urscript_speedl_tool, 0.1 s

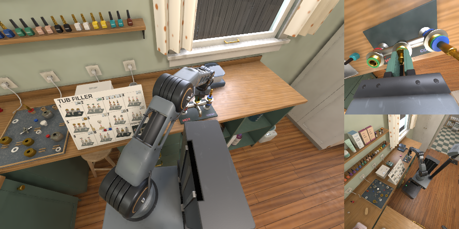R 160 601 608, -2 99 17, 99 0 10, 14. Base. Head -95 52. Camera 739, 0 79 62, 100 0 0

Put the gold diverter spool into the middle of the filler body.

speedl(in_tool([-0.003, 0.009, -0.001, 0.09, 0.00, -0.46]), a=5)
rq_move(255)
set_base([0.000, 0.000, 0.00])
set_head([0.00, 0.00])
